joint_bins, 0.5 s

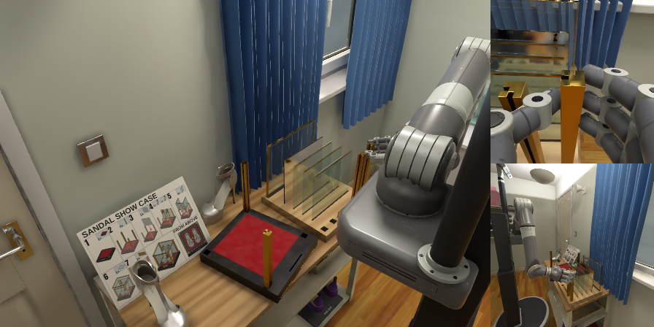R joints 89 69 2 101 72 80 -102, 344 -520 983, 94 -12 -33, -12 -99 0, 16, tips 0 -21 176, 30 17 178, 0 18 178, -30 18 178. Torso joints 962. Base. Camera -90 733 1814, 54 -61 -57, -77 -64 -4

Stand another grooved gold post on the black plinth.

144 87 121 160 97 143 133 2 128 128 128 128 128 128 128 128 128 128 128 128 128 128 128 128
